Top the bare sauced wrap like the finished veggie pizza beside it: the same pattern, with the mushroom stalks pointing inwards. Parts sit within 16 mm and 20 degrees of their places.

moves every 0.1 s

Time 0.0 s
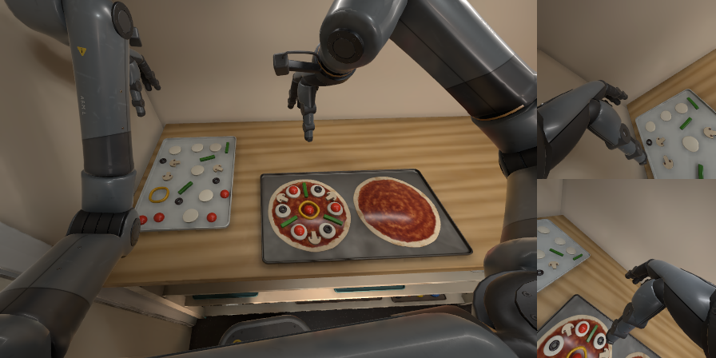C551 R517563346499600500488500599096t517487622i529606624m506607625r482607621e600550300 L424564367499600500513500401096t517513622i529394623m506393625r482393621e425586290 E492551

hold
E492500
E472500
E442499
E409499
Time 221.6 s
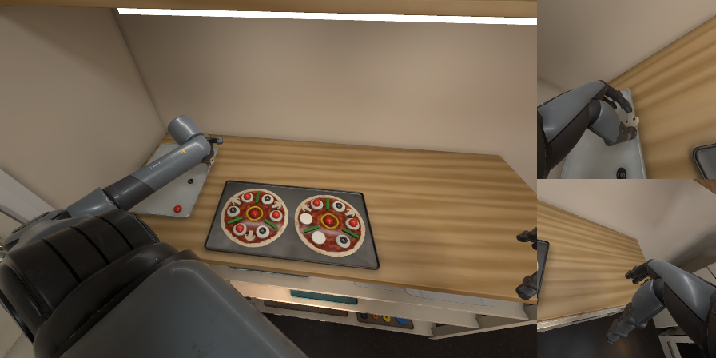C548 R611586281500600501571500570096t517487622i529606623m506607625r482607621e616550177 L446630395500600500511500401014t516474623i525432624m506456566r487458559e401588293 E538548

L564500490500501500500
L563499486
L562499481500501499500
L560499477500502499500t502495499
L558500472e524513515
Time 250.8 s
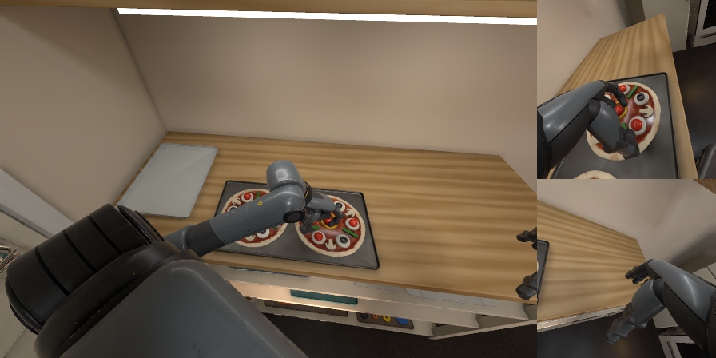C548 R611586281500600501571500570096t517487622i529606623m506607625r482607621e616550177 L534629323504598480409496460029t518485608i527423609m506456574r487460566e432613293 E538548

L489460517m500500501
L486461520
L484464523e505493517
L483468524500500501500
L483472525
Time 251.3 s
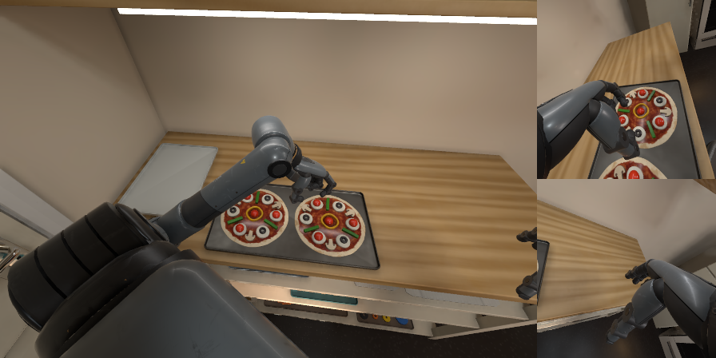C548 R611586281500600501571500570096t517487622i529606623m506607625r482607621e616550177 L526609335504598480409496459029t518485608i527423609m506456575r487459566e434610302 E538548

L484477524
L485482522
L486487520
L489491516
L493494511
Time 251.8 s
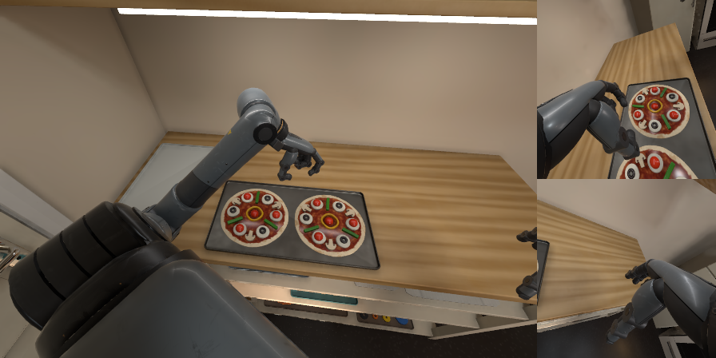C548 R611586281500600501571500570096t517487622i529606623m506607625r482607621e616550177 L519601346504598480409496459029t518485608i527423609m506456575r487459566e434606308 E538548

L496497507
hold
L499500501
hold
hold
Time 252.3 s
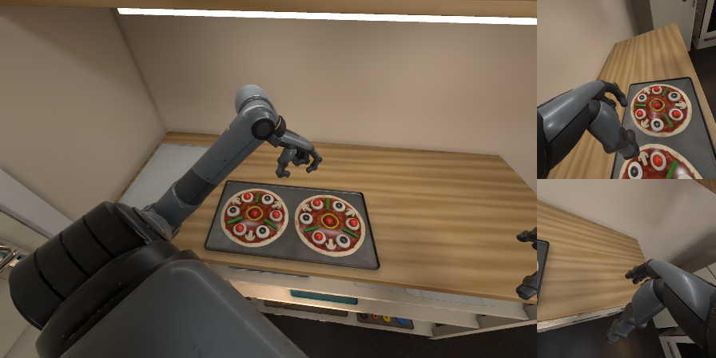C548 R611586281500600501571500570096t517487622i529606623m506607625r482607621e616550177 L518600347504598480409495459029t518485608i527423609m506456575r487459566e433605309 E538548

hold
hold
hold
hold
hold
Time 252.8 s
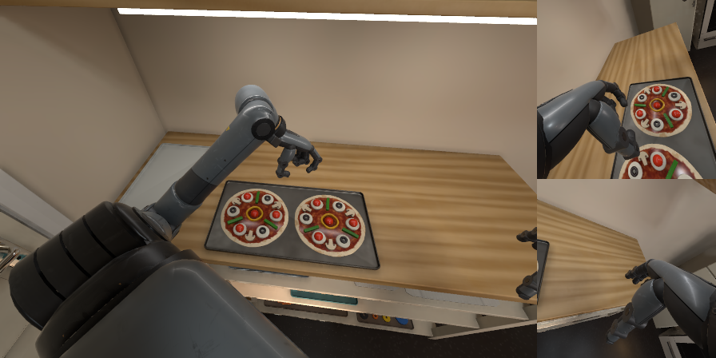C548 R611586281500600501571500570096t517487622i529606623m506607625r482607621e616550177 L518600347504598480409495459029t518485608i527423609m506456575r487459566e433605309 E538548

done
